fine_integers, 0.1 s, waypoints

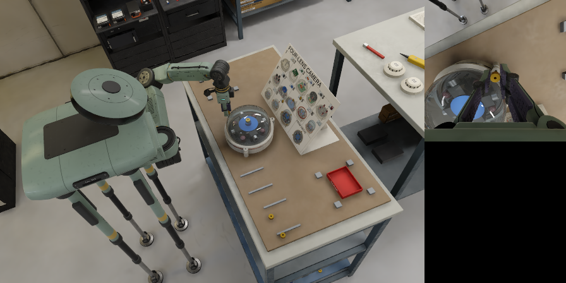R 550 136 110, 0 -1 -100, 37 93 -1, 19. Base. Camera 304 -905 1312, 9 60 -80, 94 -32 -14
55050,13612,10966,-5848,-30843,189,1878,0,0,0

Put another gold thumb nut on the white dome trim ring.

55068,13738,9971,-5846,-30842,60,978,-18,-25,1
